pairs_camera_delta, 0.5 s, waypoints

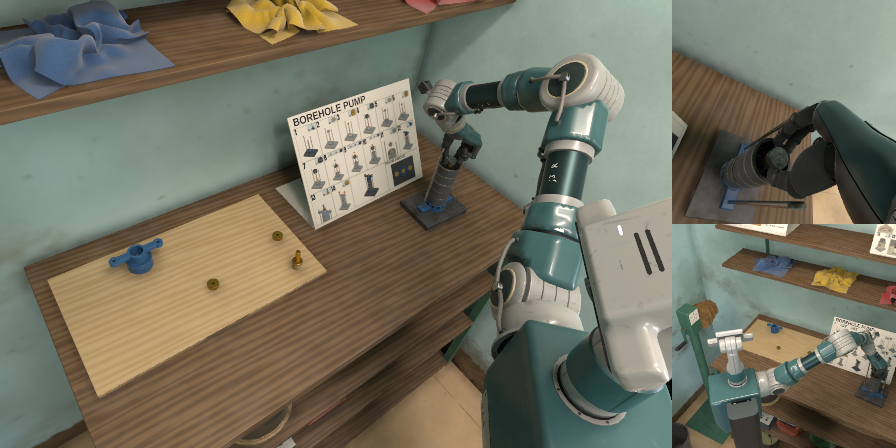R 306 -172 1178, -11 68 73, 92 -21 34, 25, tips 15 26 125, 24 67 126, 7 65 125, -10 40 66, -22 39 60. Base. Camera 886, 12 -68 -72

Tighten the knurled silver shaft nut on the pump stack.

position x=+0 y=+0 z=+3 rotation rx=-7.1 ry=+41.2 rz=+44.2 grip=-21 thumb thumb_x=+2 thumb_y=+22 thumb_z=-7 index index_x=-2 index_y=-12 index_z=-3 middle middle_x=-1 middle_y=-8 middle_z=-4 ring ring_x=+0 ring_y=+0 ring_z=-5 little little_x=+1 little_y=+0 little_z=-4 | base forward=+0 left=+1 turn_left=+0.0
